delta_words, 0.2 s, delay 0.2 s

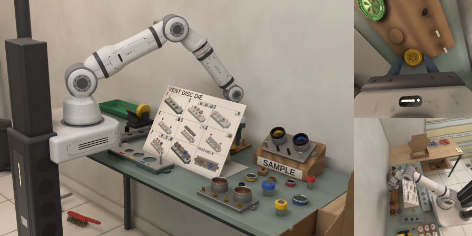R 238 704 1857, -1 100 -1, 95 1 30, 59. Base. Camera 740, 0 30 95, 100 -2 0

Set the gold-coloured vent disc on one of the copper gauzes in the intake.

R down 7 tipaway 0 close 12 B500500500
